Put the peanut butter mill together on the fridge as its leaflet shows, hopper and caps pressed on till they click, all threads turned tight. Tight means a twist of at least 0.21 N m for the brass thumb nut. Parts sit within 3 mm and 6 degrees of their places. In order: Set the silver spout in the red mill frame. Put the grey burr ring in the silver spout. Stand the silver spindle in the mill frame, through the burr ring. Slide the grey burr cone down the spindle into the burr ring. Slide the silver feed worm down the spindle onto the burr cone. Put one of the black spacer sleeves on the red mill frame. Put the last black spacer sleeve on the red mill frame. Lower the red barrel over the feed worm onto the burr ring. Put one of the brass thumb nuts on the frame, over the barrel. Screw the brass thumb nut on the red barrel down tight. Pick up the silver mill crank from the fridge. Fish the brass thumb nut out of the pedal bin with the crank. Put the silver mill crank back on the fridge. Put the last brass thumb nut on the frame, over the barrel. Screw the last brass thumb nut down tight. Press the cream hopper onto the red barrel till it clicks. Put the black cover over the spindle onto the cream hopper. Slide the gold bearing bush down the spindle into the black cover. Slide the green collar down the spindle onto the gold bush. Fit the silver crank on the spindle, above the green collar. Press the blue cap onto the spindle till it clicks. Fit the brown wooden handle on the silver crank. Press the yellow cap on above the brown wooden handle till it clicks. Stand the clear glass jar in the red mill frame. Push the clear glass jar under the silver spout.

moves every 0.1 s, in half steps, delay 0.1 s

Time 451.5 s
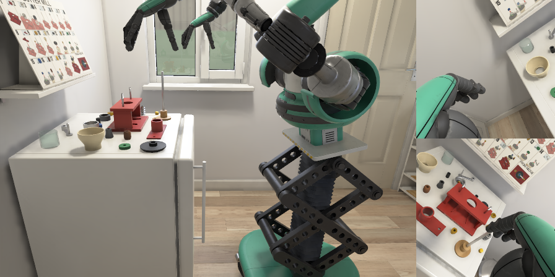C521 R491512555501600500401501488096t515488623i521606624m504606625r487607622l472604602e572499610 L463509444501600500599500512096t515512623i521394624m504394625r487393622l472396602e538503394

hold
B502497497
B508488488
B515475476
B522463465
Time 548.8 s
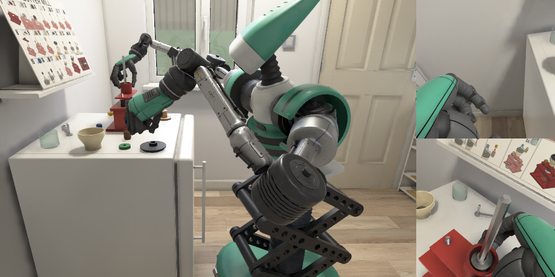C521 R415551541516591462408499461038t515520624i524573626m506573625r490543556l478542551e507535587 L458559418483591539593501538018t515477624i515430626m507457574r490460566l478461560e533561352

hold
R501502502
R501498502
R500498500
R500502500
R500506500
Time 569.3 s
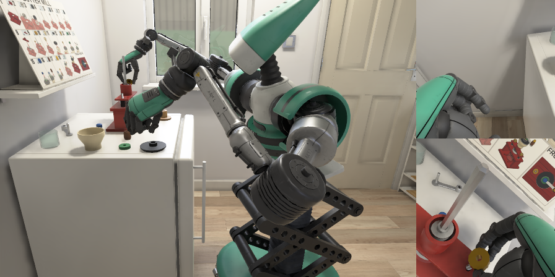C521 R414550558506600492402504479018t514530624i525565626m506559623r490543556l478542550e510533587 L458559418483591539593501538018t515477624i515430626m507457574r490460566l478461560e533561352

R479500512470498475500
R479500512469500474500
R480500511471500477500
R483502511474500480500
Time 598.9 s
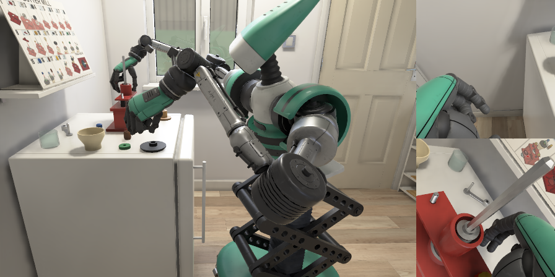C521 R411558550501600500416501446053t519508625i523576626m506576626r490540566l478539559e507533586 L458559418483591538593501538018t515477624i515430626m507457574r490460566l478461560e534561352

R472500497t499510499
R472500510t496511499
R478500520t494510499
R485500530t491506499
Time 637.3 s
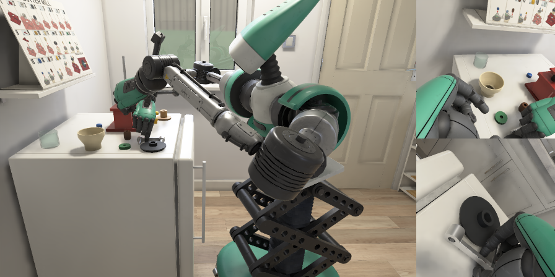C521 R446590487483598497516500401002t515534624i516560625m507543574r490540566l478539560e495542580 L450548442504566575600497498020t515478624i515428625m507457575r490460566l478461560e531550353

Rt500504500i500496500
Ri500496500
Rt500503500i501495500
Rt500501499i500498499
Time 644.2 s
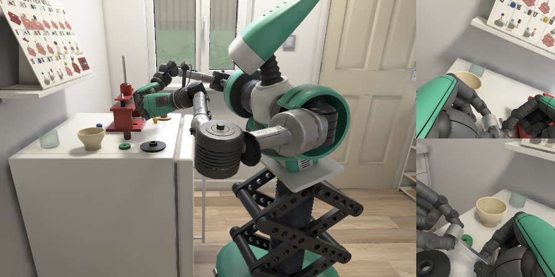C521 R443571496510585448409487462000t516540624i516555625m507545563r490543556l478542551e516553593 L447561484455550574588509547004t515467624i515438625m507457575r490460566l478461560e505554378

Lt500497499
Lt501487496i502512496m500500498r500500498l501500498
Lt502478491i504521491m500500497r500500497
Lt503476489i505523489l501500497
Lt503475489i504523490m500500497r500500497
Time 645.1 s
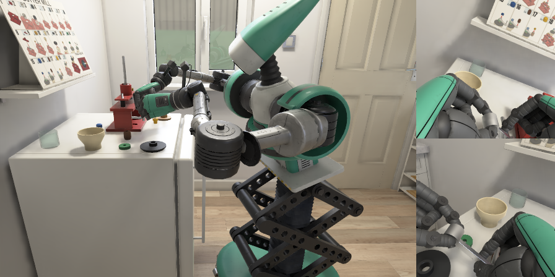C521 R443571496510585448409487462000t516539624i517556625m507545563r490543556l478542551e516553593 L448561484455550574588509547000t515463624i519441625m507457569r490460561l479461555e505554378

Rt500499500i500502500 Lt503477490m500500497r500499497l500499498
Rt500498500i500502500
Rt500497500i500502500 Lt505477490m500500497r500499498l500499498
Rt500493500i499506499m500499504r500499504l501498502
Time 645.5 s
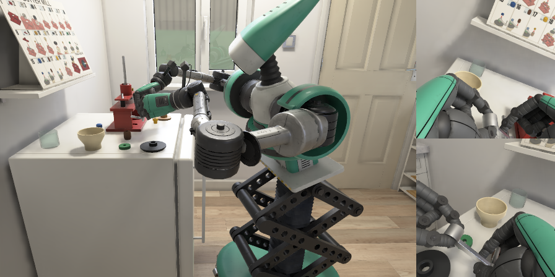C521 R443571496510585448409487462000t516537624i516559626m507545563r490543556l478542551e516553593 L447561484455550574588509547000t514462623i519441625m507457566r490459558l478460553e505554378

Rt499493500i498506499l500499503
Rm499499508r500498507l501498506 Lt506477491m500499498r500499499l500499499
Ri499502500l500500504
Rr500500503l500499502
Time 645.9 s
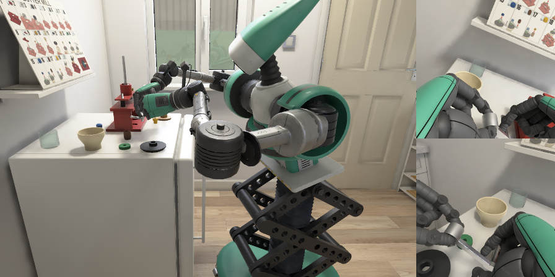C521 R443571496510585448409487462009t515530624i515565625m506543569r490541562l479540555e516553593 L447561484455550574588509547000t515463624i519441625m507456564r490458557l478459552e505554378

Ri500499500m500500502r500500502l500500502 Lt505477490m500499499r499499499
Rm500500502r500500502
Rm500500502
R499492506m500500502l500500501
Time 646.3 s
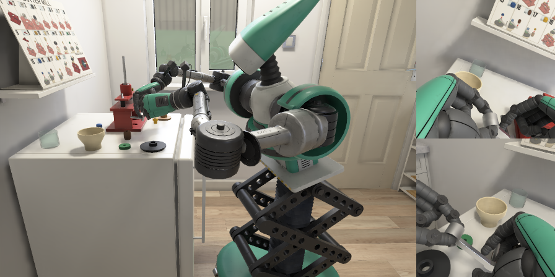C521 R443571496510585448409487462009t515530624i515565625m506543572r490541565l478540558e516553593 L447561484455550574588509547000t516463624i519441625m507455562r490457556l478458551e505554378

R498480514m500501502r500499501l500500501
R500468523
R503464533 Lt506477490
R507464541l501499501
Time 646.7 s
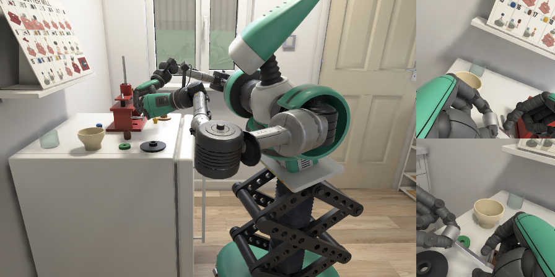C521 R443567499510585448409487462009t515530624i515565625m506544574r490540566l478540559e518554593 L447561484455550574588509547000t516463624i519441625m507455562r489457556l478458551e505554378

R510466548
R513468548
R513472548e522510505
R510480535
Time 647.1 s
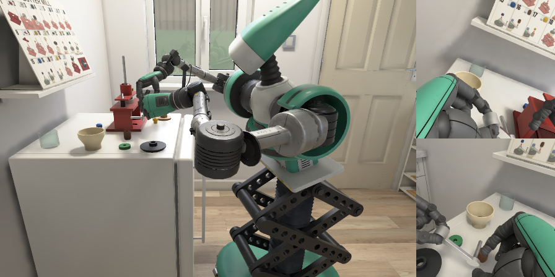C521 R445560509510585448408487462009t515530624i515565625m506544574r490540566l479539560e522557594 L447561484455550574588509547000t518463624i519441625m507455562r489457556l478458551e505554378

R505490519
hold
hold
R500500497
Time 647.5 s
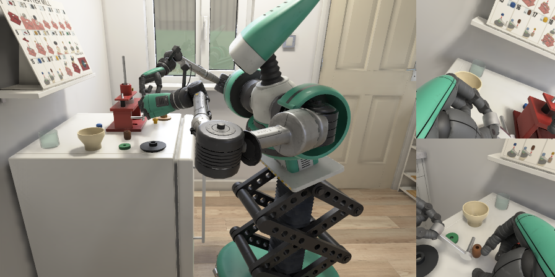C521 R446558512510585448409487462009t515530624i515565625m506544574r490540566l479539560e524558594 L447561484455550574588509547000t518463624i519441625m507455562r489457556l478458551e505554378

R502500506499502498500 L504496499
R505500539493510495500 L517478489507494489500e502486496
R509500579485520491500 L528458478515486480500e503478495
R512500608480526488500 L536446471520482474500e505476493
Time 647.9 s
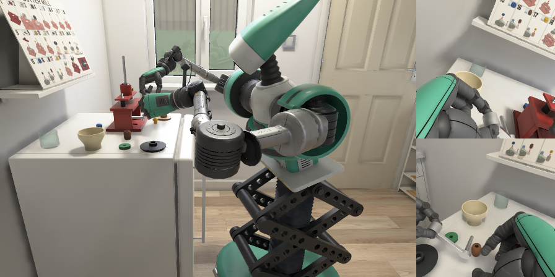C521 R446558517509583445407488466009t515530624i515565625m506544574r490540566l479539560e529562595 L449559483455549575587504550000t518463624i519441625m507455562r489457556l478458551e506552377

R515502616478528485500 L539446469520482471500e507480492
R516508617478528485500 L538450465520484471500e508482488
R516510617480526485500 L540450460522486470500
R518514616482526484500 L540454458522488470500
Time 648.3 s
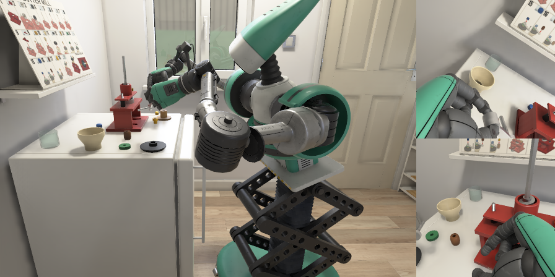C521 R449559539504573431401493487009t515530624i515565625m506544574r490540566l479539560e542572593 L457549476455547576579480558000t518463624i519441625m507455562r489457556l478458551e507549375

R520516615482524484500e543524489 L544454455524490469500
R522520615484524482500e541518490 L547458450524492469500
R524524614485522481500e532510492 L549460443524496469500
R526528610488520482500e523508494 L550470435525500470500
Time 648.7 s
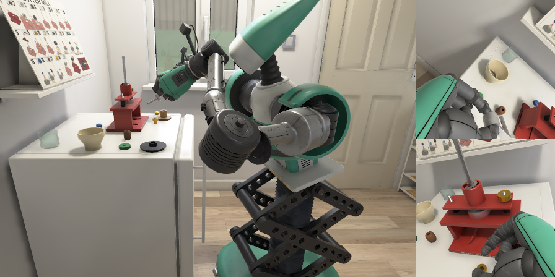C521 R453562562499563422400504504009t515530624i515565625m506544574r490540566l479539560e549577591 L466540467460543581568455558000t518463624i519441625m507455562r489457556l478458551e512548369

R526534607489520483500e522504495 L552476428526506472500
R529540604492518483500 L557492417524512473500
R532544602494516482500 L559504410524520476500
R536552597498512481500 L558524406519526479500
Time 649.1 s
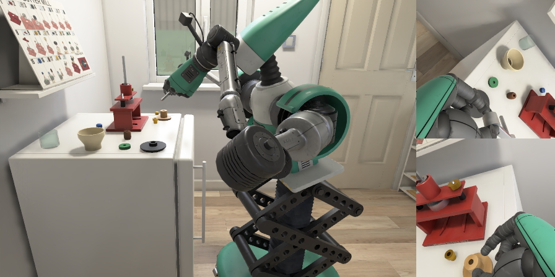C521 R458569583496557418403517516009t515530624i515565625m506544574r490540566l479539560e553578590 L477536452471536589560434546000t518463624i519441625m507455562r489457556l478458551e525557356

R538560590501508482500 L553538407516530485500
R538566580505506483500 L550552412509532493500
R539570571506502485500e513488500 L543560420506532498500
R539570559510500487500e511490501 L537564430503532500500
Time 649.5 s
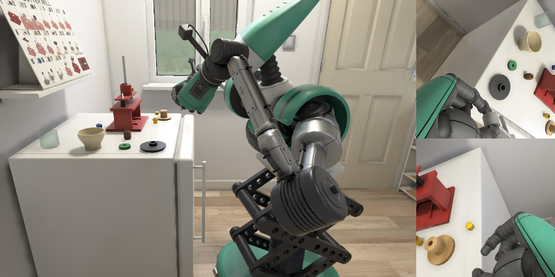C521 R466581601498558418407528522009t515530624i515565625m506544574r490540566l479539560e555577590 L488544434492528596561426527000t518463624i519441625m507455562r489457556l478458551e553568346

R537570547510498487500 L531564440500528503500t505477490e618502488
R534570537511496488500 L526566443498526504500e603494495
R536574530515494490500 L526568446497526505500
R541582526518492491500 L528574445494528505500
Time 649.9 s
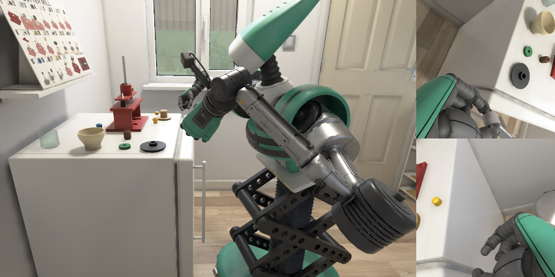C521 R474595610504563422409534522009t515530624i515565625m506544574r490540566l479539560e557576590 L495556422509528596567427515000t520463624i519441625m507455562r489457556l478458551e573571345

R545590518521490491500 L528584442491528507500
R547594511521488491500 L526590443489526509500
R548598503525486493500e535514483 L526596446487526510500
R547600496526484494500e539514479 L527596448485524510500
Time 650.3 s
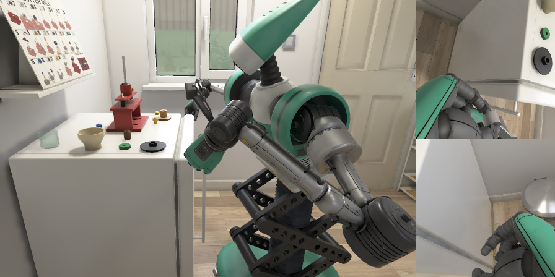C521 R484614614514572432409537520009t515530624i515565625m506544574r490540566l479539560e562579587 L501573410525534591573431506000t520463624i519441625m507455562r489457556l478458551e579586352

R550600489526484494500e544514475 L527598450485524510500
R550600483526484497500e544518472 L527600453485522510500
R548598477526484497500 L525602457482520509500
R549598471527482499500 L523602459480516511500t502477490
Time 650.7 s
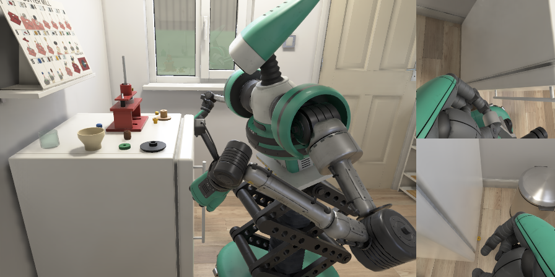C521 R494635612523582448408536516009t515530624i515565625m506544574r490540566l479539560e571583582 L506594400535544582578437500000t520463624i519441625m507455562r489457556l478458551e587594358

R548596467527482499500 L525602460480514511500
R548598464526484500500 L526604462479514509500
R549596461524486501500 L525604464478512507500
R549596459525486503500 L525604467478510507500
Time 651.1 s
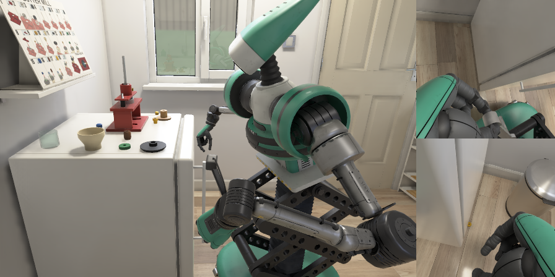C521 R504655606529590467407534512009t515530624i515565625m506544574r490540566l479539560e580587573 L512615392540557572582442501000t519463624i519441625m507455562r489457556l478458551e595597364

R549594456525486503500 L525604467478506507500
R550594453524486504500 L525604470478504507500
R551594452521486504500 L526606472477502506500
R550594450519488505500e531506455 L526606474477500503500
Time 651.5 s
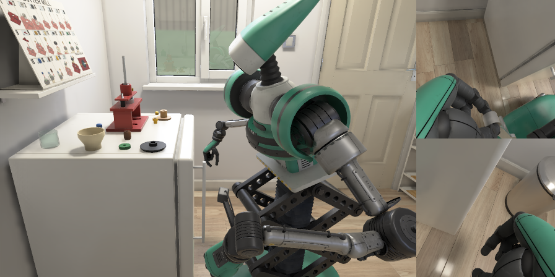C521 R514674597529594485405531507009t515530624i515565625m506544574r490540566l479539560e588591562 L517637385540569561585447505000t519463624i519441625m507455562r489457556l478458551e602598370

R550592450518490506500e526494469 L527606476477498503500
R551590449518490506500e523482484 L527606476477494503500
R552590446516492508500e515482496 L527608479474492503500
R552590446513494507500e509490498 L528610480474490500500
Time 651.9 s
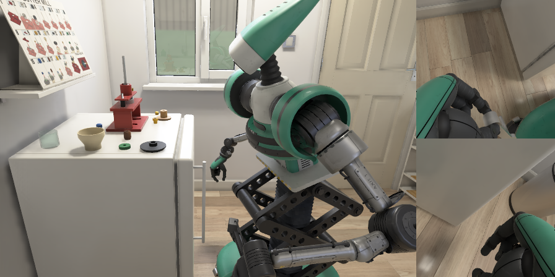C521 R525695586526597500403526503009t515530624i515565625m506544574r490540566l479539560e593589558 L523662379537579548585450517000t519463624i519441625m507455562r489457556l478458551e607599375

R553588445510498510500e502502496 L526608482474488500500
R555586446506500511500e497512492 L528608483475486497500
R550578447500502510500e484510512 L527600486475484497500
R543572451499504508500e456500563 L524594489478482495500
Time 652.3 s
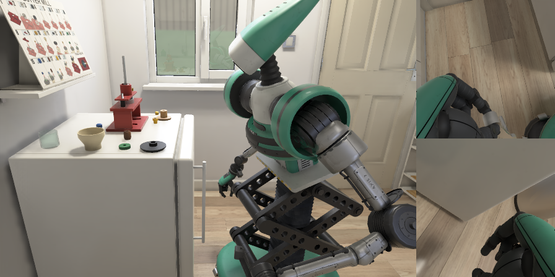C521 R535710577520598505402520504009t515530624i515565625m506544574r490540566l479539560e592590558 L528681375535585539583452530000t519463624i519441625m507455562r489457556l478458551e609602382

R542566456496506508500e425494592 L523592490478480495500
R548560467495510507500e420510573 L524598489477478493500t502478490
R536544471491508507500 L528604490475474491500
R519522485 L528604490475470491500
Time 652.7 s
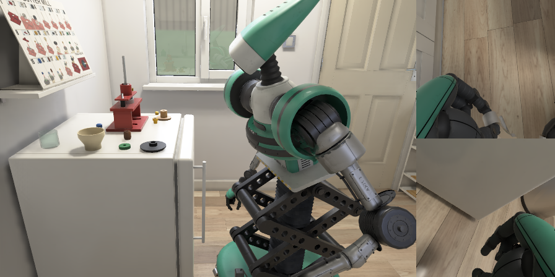C521 R544723568515599501401515508009t515530624i515565625m506544574r490540566l479539560e578592571 L533701373535589530575454548000t519463624i519441625m507455562r489457556l478458551e607609390

L528602493477470490500
L526596494477468487500
L525590496479468486500
R502500499 L523584497482466486500
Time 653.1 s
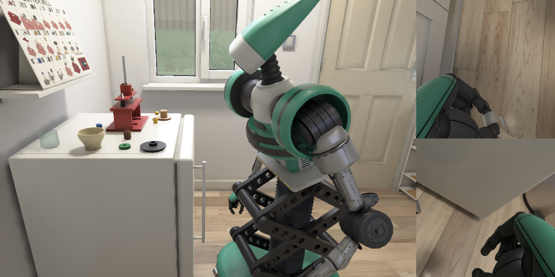C521 R545725567514599499401514509009t515530624i515565625m506544574r490540566l479539560e577592571 L540721371536590524559458569000t519463624i519441625m507455562r489457556l478458551e598617401

L519568498484472490500
L510536500
Lt502478491i502524489
L499498498499498498500
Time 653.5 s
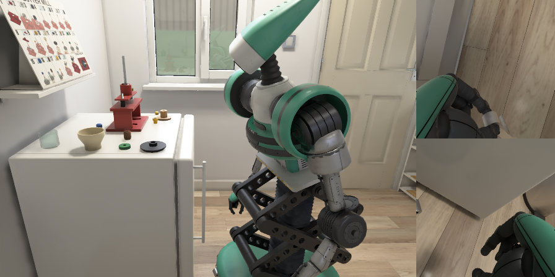C521 R545725567514599499401514509009t515530624i515565625m506544574r490540566l479539560e577592571 L543732371538590522546461580000t519463624i519441625m507455562r489457556l478458551e592621406

hold
Lt501478491i504522490
L500500500t501480492i504520491
Lt500483494i503517493
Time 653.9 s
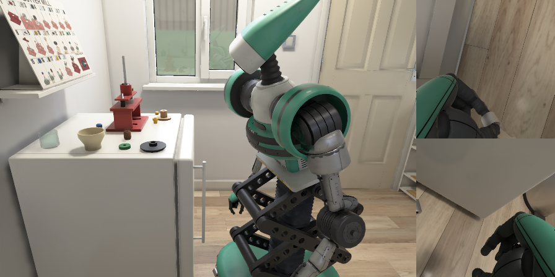C521 R545725567514599499401514509009t515530624i515565625m506544574r490540566l479539560e577592571 L543732371539589522545460580000t519463624i517441625m507455562r489457556l478458551e591621406

Lt500485495i500516494
Lt501486496i500514495
Lt501487496i501512496
Lt501488496i501511496
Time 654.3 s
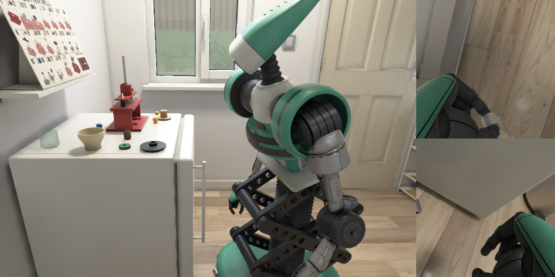C521 R545725567514599499401514509009t515530624i515565625m506544574r490540566l479539560e577592571 L543732371539589522545460580001t518464624i516441625m507455562r489457556l478458551e591621406

hold
Lt500489496
Li502510497 B499499499
Lt500490497 B497495497
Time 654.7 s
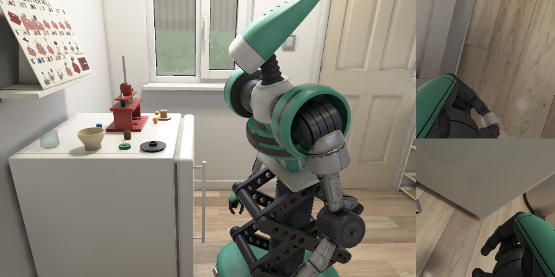C521 R545725567514599499401514509009t515530624i515565625m506544574r490540566l479539560e577592571 L543732371539589522545460580001t518464624i516441625m507455562r489457556l478458551e591621406

B493488492
B488480488
B484473483
Lt500490497 B480468480
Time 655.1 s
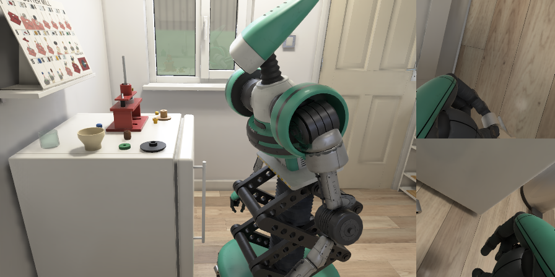C521 R549725574514599499402514511009t515530624i515565625m506544574r490540566l479539560e583592579 L542732378539589522547460579001t517464624i516441625m507455562r489457556l478458551e591621413

B477463476
B474459474
R500500500 B472455472
B471454471
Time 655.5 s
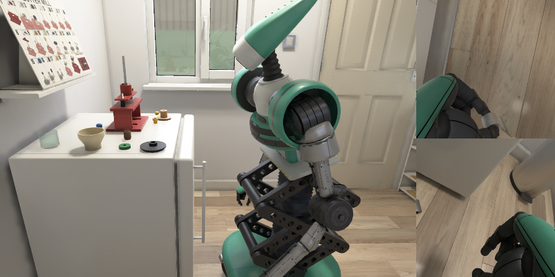C521 R563725596514599498403514519009t515530624i515565625m506544574r490540566l479539560e596592596 L541732400541589518553460575001t517464624i516441625m507455562r489457556l478458551e593621430

B470453470
B470453470
B471454471
L500498500 B473457472
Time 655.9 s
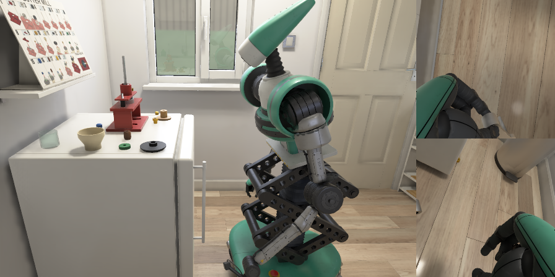C521 R580725618513599496405514527009t515530624i515565625m506544574r490540566l479539560e613592615 L542732425542589515559461571001t517464624i516441625m507455562r489457556l478458551e596621450

B475460475
B478465478
B482470481
B486477485
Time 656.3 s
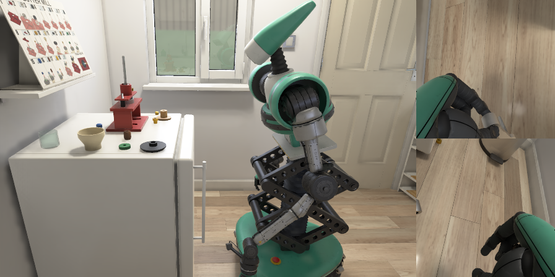C521 R593725632513599495406514532009t515530624i515565625m506544574r490540566l479539560e627592629 L544732442543589512563461567001t517464624i516441625m507455562r489457556l478458551e599621465

B490483490
B494491494
B498495496
B501492494
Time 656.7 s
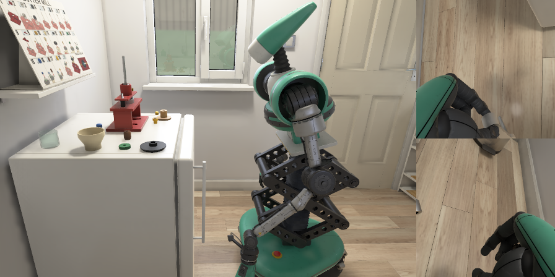C521 R599725638513599495407514535009t515530624i515565625m506544574r490540566l479539560e631592633 L545732449543590511565461565001t517464624i516441625m507455562r489457556l478458551e601621470

Lt499490497 B502484489
B503474481
B503465475
B503457469
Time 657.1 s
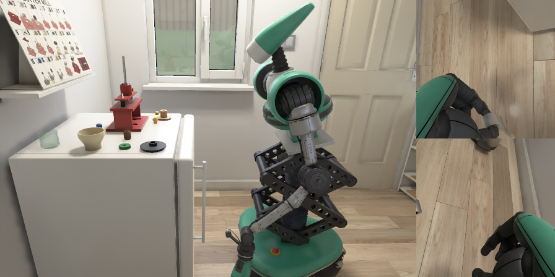C521 R602725646513599495409514538009t515530624i515565625m506544574r490540566l479539560e635592641 L540732459544589510567460563001t516464624i516441625m507455562r489457556l478458551e596621480

B503451464
B504445458
B504439454
B504434452
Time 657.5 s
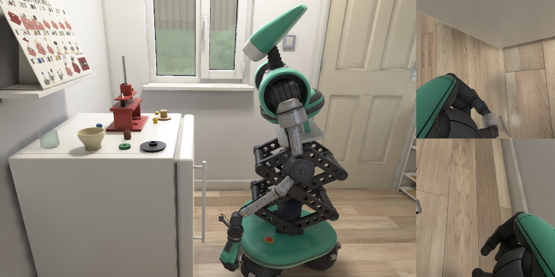C521 R614725669512599493414514549009t515530624i515565625m506544574r490540566l479539560e645592659 L530732491545589504574460554001t516464624i516441625m507455562r489457556l478458551e589621503

B504432450
B504430448
B504430448
B504431450
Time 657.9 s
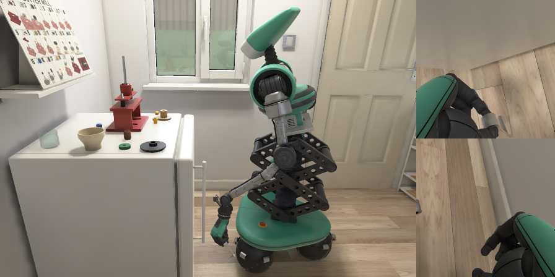C521 R629725691511599492421514559009t515530624i515565625m506544574r490540566l479539560e661592680 L523732525545589499580460544001t516464624i516441625m507455562r489457556l478458551e583621533

B504434451
B504438453
B504443457
B504448462
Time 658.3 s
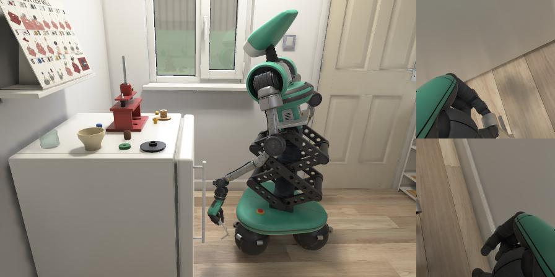C521 R648725713510599490429514569009t515530624i515565625m506544574r490540566l479539560e677592697 L521732562544589492586461533001t516464624i516441625m507455562r489457556l478458551e581621561

B503455467
B503463473
B502472479
B502481486
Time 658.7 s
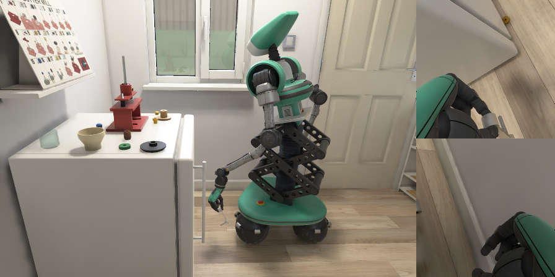C521 R663725726509599489436514576009t515530624i515565625m506544574r490540566l479539560e689592706 L523732588543589488588461525001t516464624i516441625m507455562r489457556l478458551e582621579

B501490493
B504498491
B510502478
B518504459
